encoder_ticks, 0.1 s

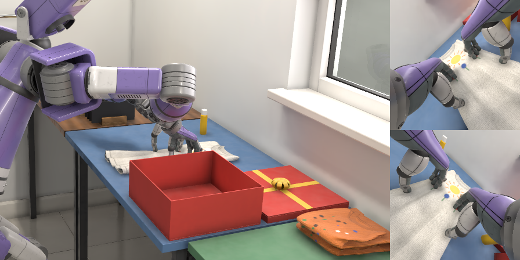R joints -47 131 52 119 38 -53 91, 519 -169 18, 0 0 -100, 100 5 0, 60, tips 15 9 124, 21 84 125, 4 84 125, -12 85 122. L joints 102 22 -87 98 41 -65 57, 544 -53 18, 0 0 -100, -89 46 0, 60, tips 15 -9 124, 21 -84 125, 4 -84 125, -13 -85 122. Torso joints 349. Base. Camera -658 -1645 753, 61 73 -32, 78 -62 6
1514,3538,2639,3402,2478,1443,3089,60,15,9,124,21,84,125,4,84,125,-12,85,122,3213,2296,1054,3167,2516,1308,2694,60,15,-9,124,21,-84,125,4,-84,125,-13,-85,122,349,0,0,2048

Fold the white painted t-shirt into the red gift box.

1510,3539,2638,3398,2475,1445,3091,60,15,10,125,21,84,125,4,84,125,-12,85,122,3211,2295,1053,3164,2514,1311,2693,60,15,-10,124,21,-85,125,4,-84,125,-13,-85,122,349,0,0,2048
